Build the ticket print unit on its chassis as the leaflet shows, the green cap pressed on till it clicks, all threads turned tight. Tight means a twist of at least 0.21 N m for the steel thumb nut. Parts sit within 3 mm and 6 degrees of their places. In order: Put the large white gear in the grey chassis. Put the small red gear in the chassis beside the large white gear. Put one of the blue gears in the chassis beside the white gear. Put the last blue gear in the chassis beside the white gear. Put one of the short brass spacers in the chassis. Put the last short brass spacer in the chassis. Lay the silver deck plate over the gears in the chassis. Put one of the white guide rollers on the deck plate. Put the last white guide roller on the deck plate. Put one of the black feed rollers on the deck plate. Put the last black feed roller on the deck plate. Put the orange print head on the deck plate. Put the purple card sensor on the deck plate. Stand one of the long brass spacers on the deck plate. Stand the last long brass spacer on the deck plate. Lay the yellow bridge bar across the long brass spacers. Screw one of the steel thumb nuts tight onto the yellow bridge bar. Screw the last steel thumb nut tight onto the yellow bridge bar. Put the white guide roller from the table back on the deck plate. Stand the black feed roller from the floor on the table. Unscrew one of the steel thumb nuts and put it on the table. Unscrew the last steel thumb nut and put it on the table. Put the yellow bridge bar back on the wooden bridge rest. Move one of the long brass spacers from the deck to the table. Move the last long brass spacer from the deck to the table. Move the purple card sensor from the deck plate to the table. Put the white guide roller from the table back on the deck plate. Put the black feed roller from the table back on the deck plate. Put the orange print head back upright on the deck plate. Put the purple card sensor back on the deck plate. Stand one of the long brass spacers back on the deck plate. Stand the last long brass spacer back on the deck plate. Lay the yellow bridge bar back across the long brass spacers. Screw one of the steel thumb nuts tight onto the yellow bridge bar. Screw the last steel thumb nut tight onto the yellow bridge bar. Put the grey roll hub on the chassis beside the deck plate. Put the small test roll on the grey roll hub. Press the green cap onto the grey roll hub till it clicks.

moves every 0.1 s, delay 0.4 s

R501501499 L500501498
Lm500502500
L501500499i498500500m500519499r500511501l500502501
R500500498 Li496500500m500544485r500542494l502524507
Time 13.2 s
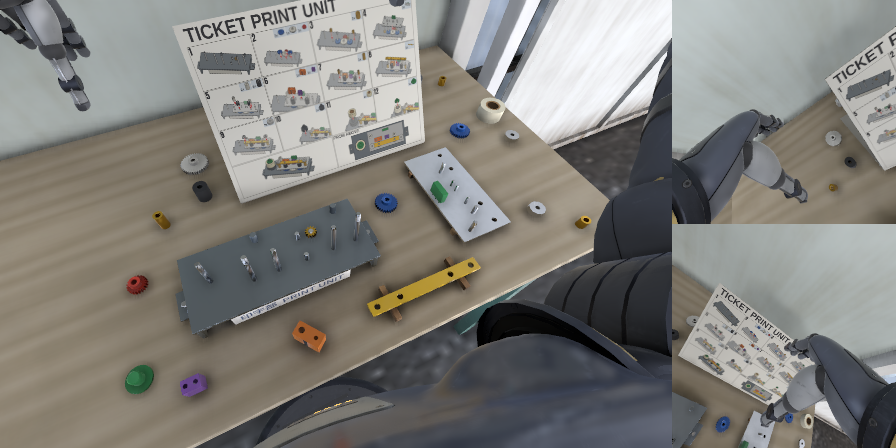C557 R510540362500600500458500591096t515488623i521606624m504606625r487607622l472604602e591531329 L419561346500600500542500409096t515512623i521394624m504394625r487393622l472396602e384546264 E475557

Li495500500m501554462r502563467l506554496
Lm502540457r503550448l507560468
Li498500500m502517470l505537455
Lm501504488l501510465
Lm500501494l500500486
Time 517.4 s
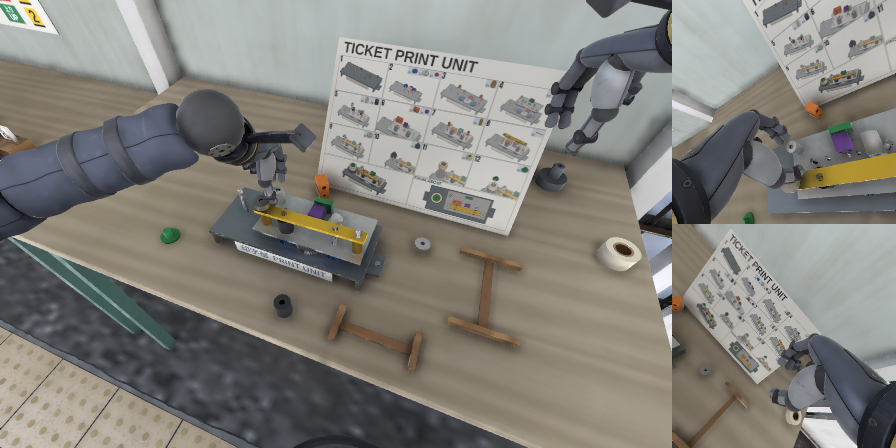C550 R571560338500600500508500600036t515521625i523572625m506573625r490540566l479539559e628537266 L470601358500600500489500401043t523485625i524427626m507427626r490460566l479461560e391565298 E500550

L506503481t493516502
L512503485t499516502
L510502486t504511502
L502501487t506505501
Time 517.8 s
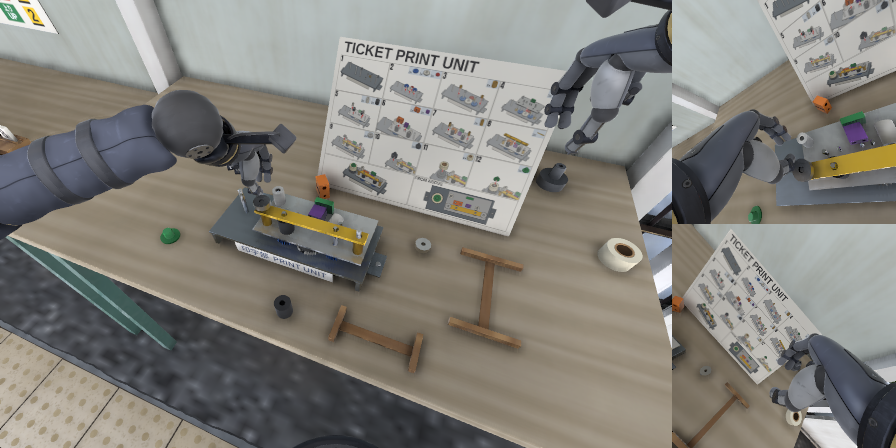C550 R571559338500600500508500600036t515521625i523572625m506573625r490540566l479539559e629537266 L464601356500600501490501400023t515465622i524427626m507427626r490460566l479461560e387565294 E500550

L497501491t506498501
Lt505495500
Lt503495500
hold
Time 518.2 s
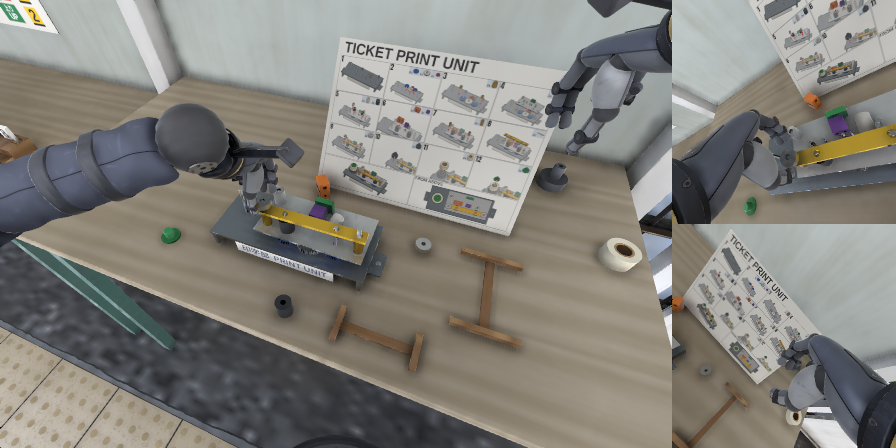C550 R571560338500600500508500600036t515521625i523572625m506573625r490540566l479539559e629537266 L468601350500600500489500401042t508483624i524427626m507427626r490460566l479461560e387565295 E500550

hold
L499500499
L502500503
L509500510
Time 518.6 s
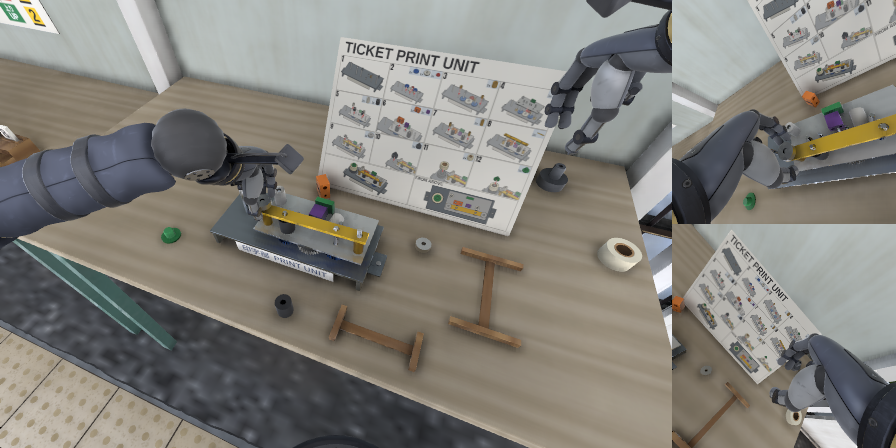C550 R571559338500600500508500600036t515521625i523572625m506573625r490540566l479539559e629537266 L467601348500600500489500401039t514481625i524427626m507427626r490460566l479461560e387566294 E500550

L512501515e523497519
L510501516
L502500516t500496499
L493501515t499494499
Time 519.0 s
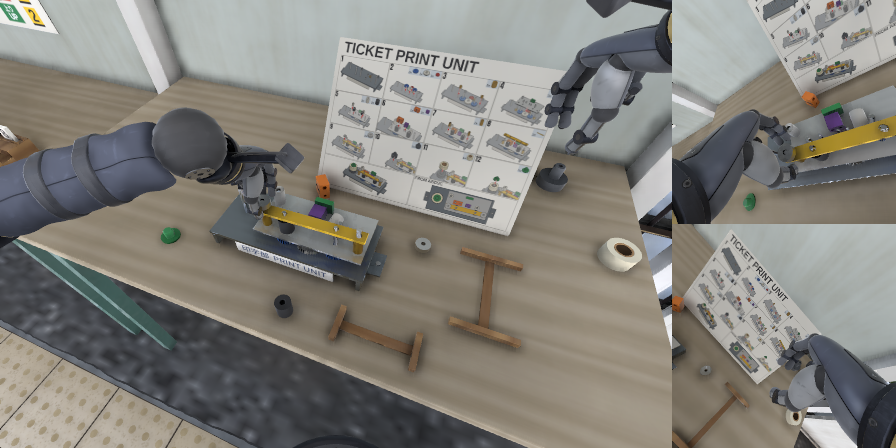C550 R571559338500600500508500600036t515521625i523572625m506573625r490540566l479539559e629537266 L468601349500600500489500401038t514480625i524427626m507427626r490460566l479461560e387566295 E500550

L487501511t498494499
L481501506t495494499
L479501500t491496499
L480502492t489501500
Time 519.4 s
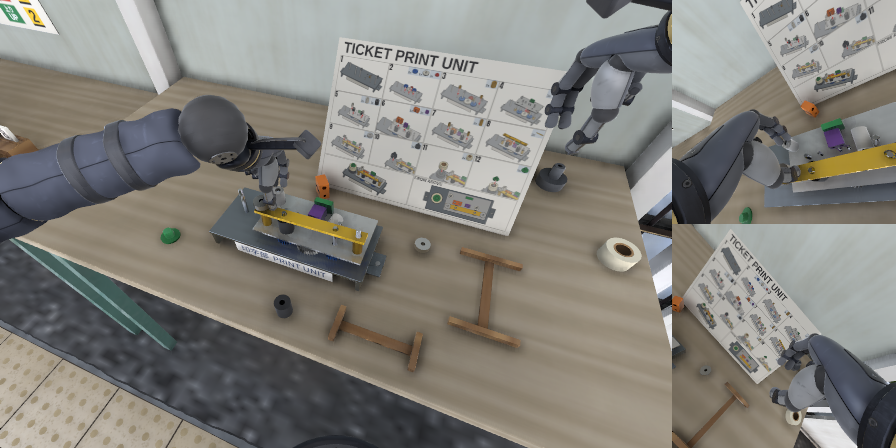C550 R571560338500600500508500600036t515521625i523572625m506573625r490540566l479539559e628537266 L472601356500600500489500401041t517483625i524427626m507427626r490460566l479461560e391565299 E500550

L486503485t489507501
L493503480t492511502
L502502481t497514502
L510501484t501512502
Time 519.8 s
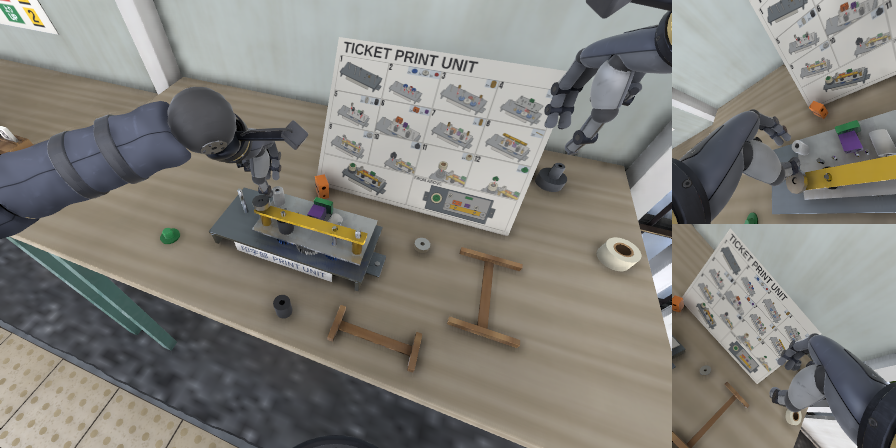C550 R571560338499600500508500600036t515521625i523572625m506573625r490540566l479539559e628537266 L467601359500600500490500401029t521471623i524427626m507427626r490460566l479461560e389565297 E500550

L514501491t504508501
L515501499t506503501
L512501506t506500500
L508500511t505497500
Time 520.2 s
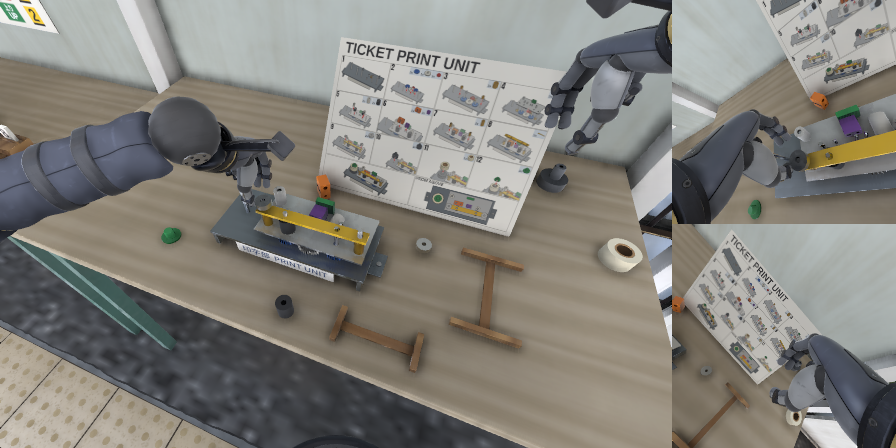C550 R571559338500600500508500600036t515521625i523572625m506573625r490540566l479539559e629537266 L465601353500600500490500401035t508477624i524427626m507427626r490460566l479461560e386565294 E500550

L501500514t503495500
L494500514t501492500e510496508
L488501511t498491499
L482501507t495491499
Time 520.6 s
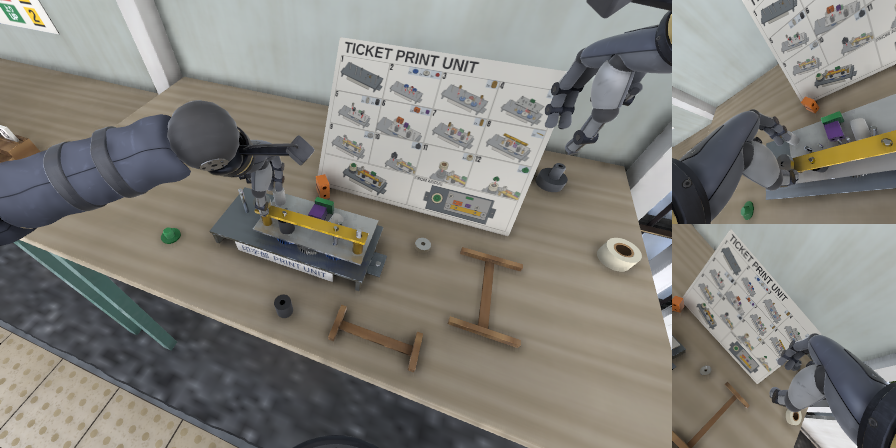C550 R571560338500600500508500600036t515521625i523572625m506573625r490540566l479539559e629537266 L471601353500600500489500401045t513487625i524427626m507427626r490460566l479461560e390566297 E500550

L479502500t492492499
L479502493
L484503486t487504500
L492503481t488511501
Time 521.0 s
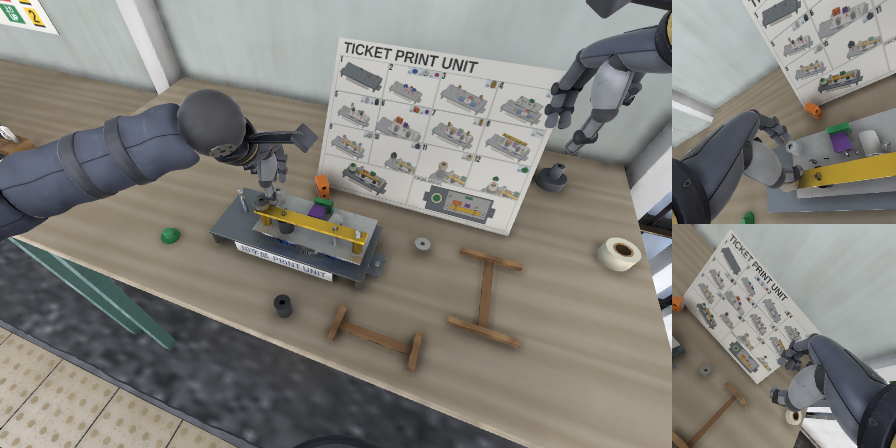C550 R571560338500600500508500600036t515521625i523572625m506573625r490540566l479539559e628537266 L470601358500600500489500401041t523483625i524427626m507427626r490460566l479461560e391565299 E500550

L501503480t492515502
L510502483t497517503
L511502486t502513502
L506501486t506507501
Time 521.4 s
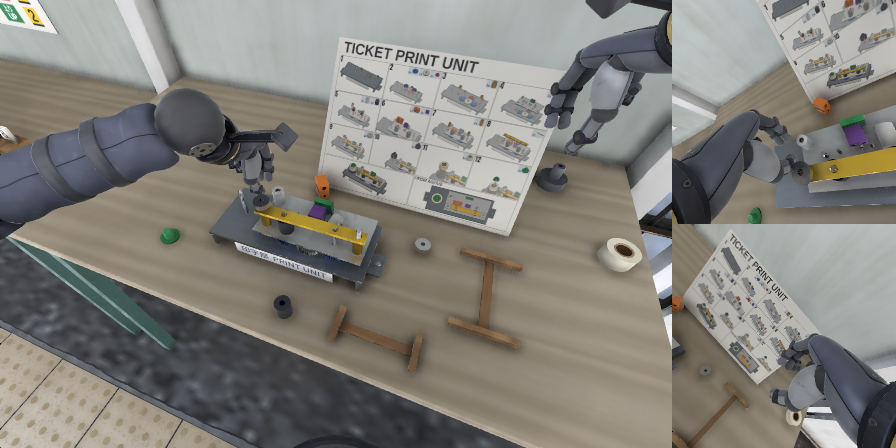C550 R571560338500600500508500600036t515521625i523572625m506573625r490540566l479539559e629537266 L465601357500600501490501400024t517465622i524427626m507427626r490460566l479461560e387564294 E500550

L499501489500511500500t506500501
L496501494500532500500t505496500e490497491
L496501497499545499500t503495500e489494490
L497501499500547499500e494493495
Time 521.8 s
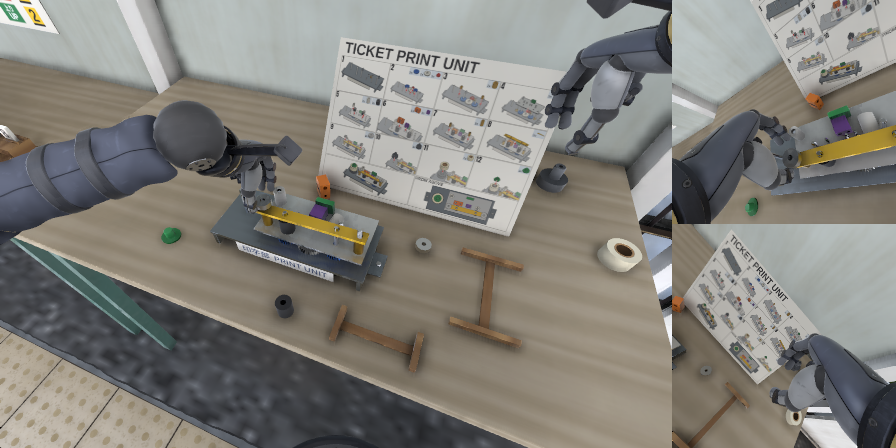C550 R571559338500600500508500600036t515521625i523572625m506573625r490540566l479539559e629537266 L467601352500600500489500401040t506482624i524427626m507427626r490460566l479461560e387565295 E500550

L499501500500546499500t501498500
L499500500500546499500
L499500500500546499500
L499501500501548499500
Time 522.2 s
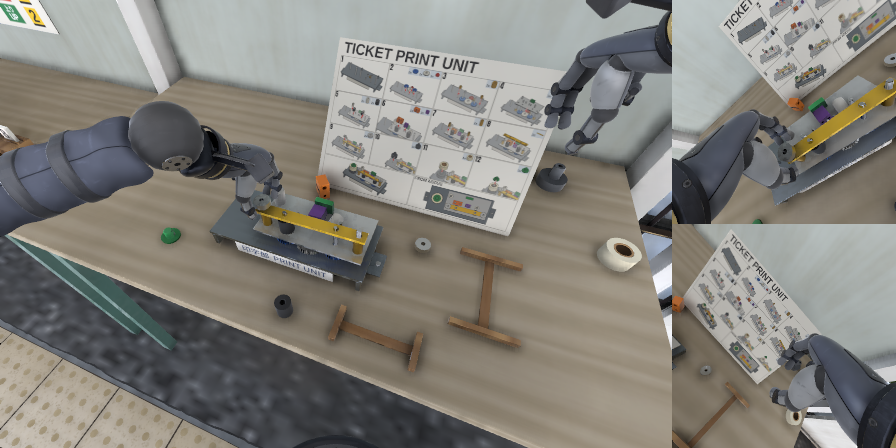C550 R571560338500600500508500600036t515521625i523572625m506573625r490540566l479539559e629537266 L467601348499600499453499412040t514481625i524427626m507427626r490460566l479461560e381564290 E500550

L499501499500551499500
L499501499500552500500e539502533
L500500499500550500500
L500500499501533500500
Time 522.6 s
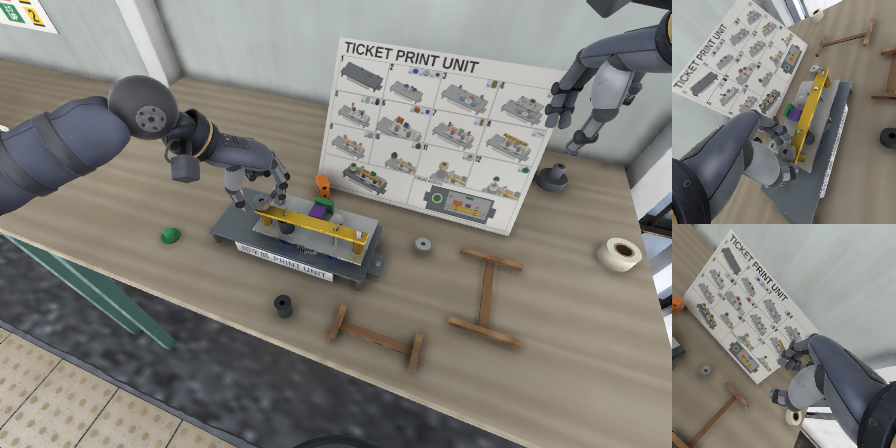C550 R571560338500600500508500600036t515521625i523572625m506573625r490540566l479539559e629537266 L467601349500600499408499461038t515480625i524427626m507427626r490460566l479461560e381564289 E500550

L499500498500513500500
L497500498500503500500
hold
hold
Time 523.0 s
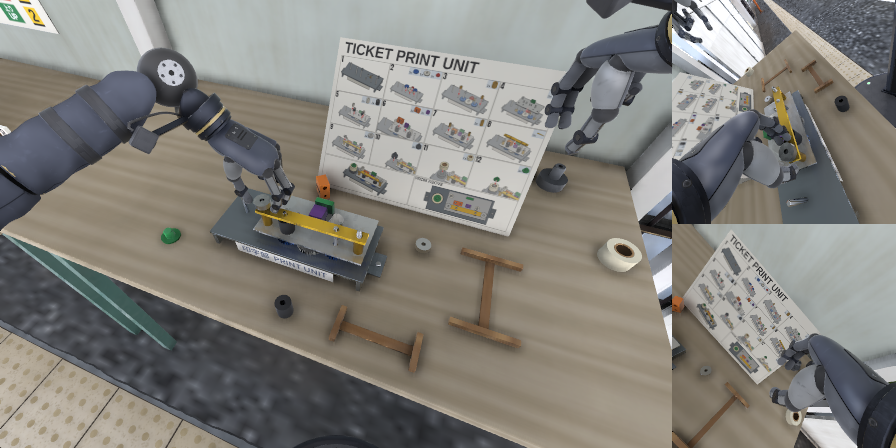C550 R571560338500600500508500600036t515521625i523572625m506573625r490540566l479539559e629537266 L467601349500600499406500533038t515480625i524427626m507427626r490460566l479461560e393565299 E500550

hold
hold
L500501498
hold
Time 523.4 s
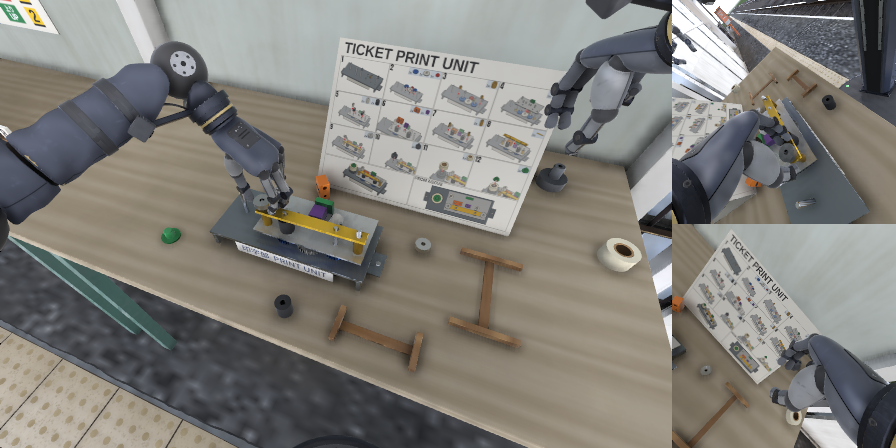C550 R571560338500600500508500600036t515521625i523572625m506573625r490540566l479539559e629537266 L467601349500600499411501545038t515480625i524427626m507427626r490460566l479461560e396566302 E500550

hold
L499501499
hold
hold
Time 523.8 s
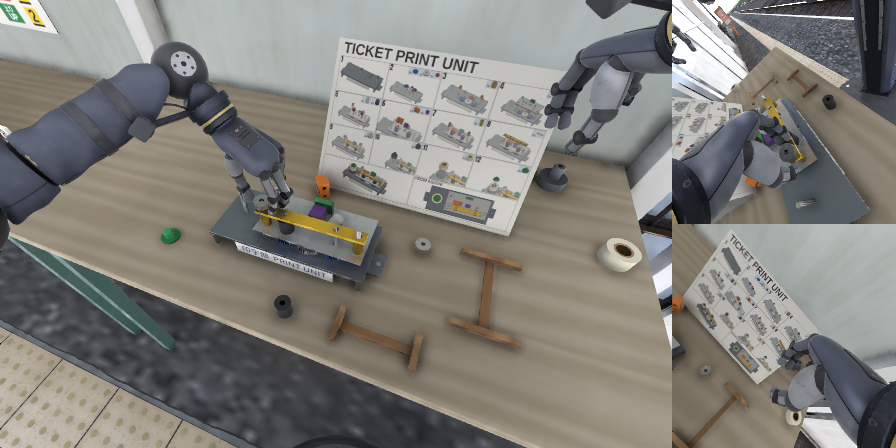C550 R571560338500600500508500600036t515521625i523572625m506573625r490540566l479539559e629537266 L467601349500600499410500544038t515480625i524427626m507427626r490460566l479461560e395565301 E500550

L497501498t500495500i500506500m500506500
L496501498
Lt500495500i500506500m500506500
Lt500495500i500506500m500506500
Lt500495500i500506500m500501500
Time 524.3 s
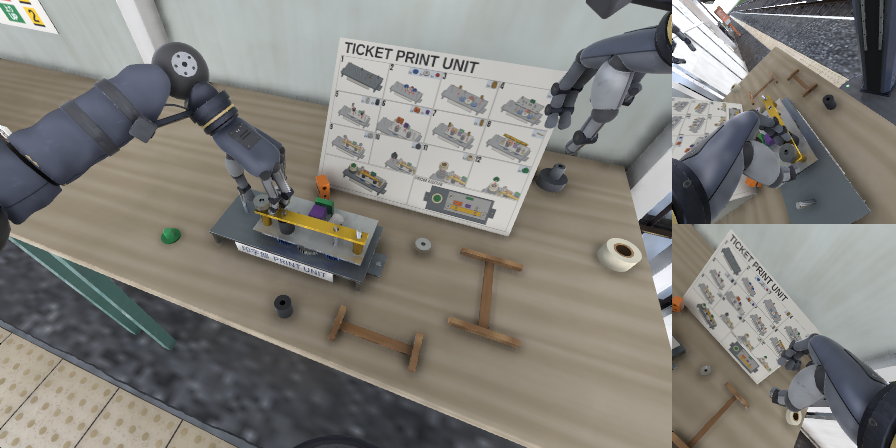C550 R571560338500600500508500600036t515521625i523572625m506573625r490540566l479539559e629537266 L467601349500600499410500544037t515479625i524428626m507427626r490460566l479461560e396566301 E500550

Lt500498500i500501500
L498501499500496500500t500493498i499504498m499505498r500500499l500500499
L498501499500478500500t501487496i498507497m499508497r500500497l500500498e492498495
L498500499501458500500t502483495i498510497m499511496l501500497
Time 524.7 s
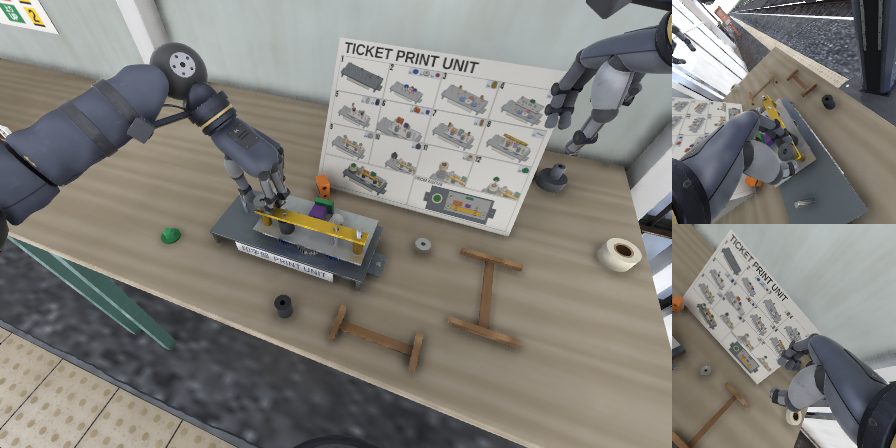C550 R571560338500600500508500600036t515521625i523572625m506573625r490540566l479539559e629537266 L467601349500600499410500545025t515474625i524435626m507433626r490460566l479461560e395566301 E500550

L498500498501450500500t502483495m500509497r500500497
L498500498501449499500r500500497l501499497
L498500499500451499500r500500497
L499500499500454499500r500500497l500500498e493489495
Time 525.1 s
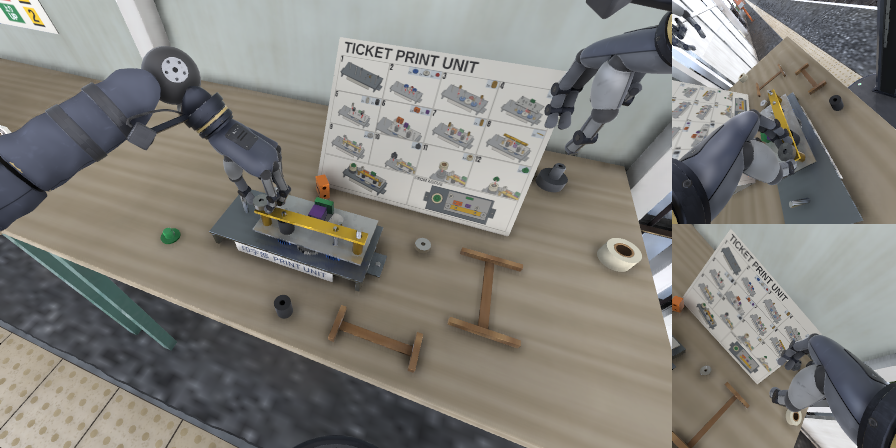C550 R571560338500600500508500600036t515521625i523572625m506573625r490540566l479539559e629537266 L466602349500600499403500524022t515472624i524435625m506434625r490460564l479461558e392565299 E500550

L499500498500455500500r500500497l500500498e500498501
L499500498501454500500e512516509
L499501498500451500500i498510497r500499498l500499498
L499500499500448500500
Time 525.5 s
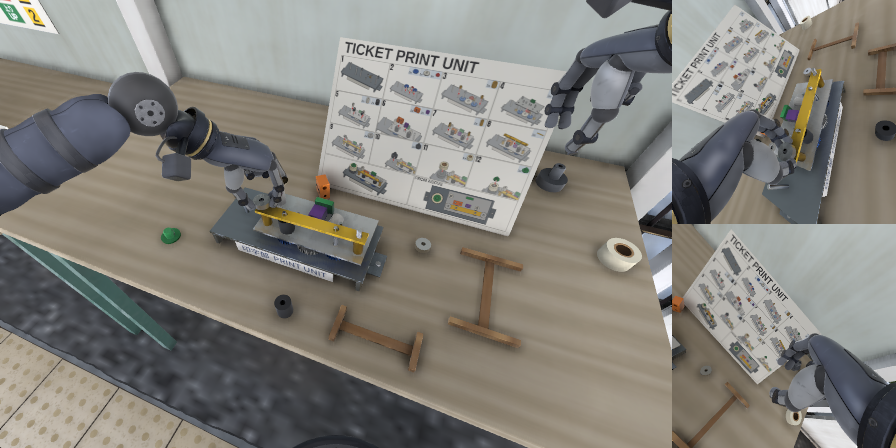C550 R571560338500600500508500600036t515521625i523572625m506573625r490540566l479539559e629537266 L467601349500600499411500454022t515471624i524435626m506434626r490460560l479460555e381564289 E500550

L499499499501455500500
L499498498501475500500t500485496r499499499l500499499
L499499498500492500500
hold
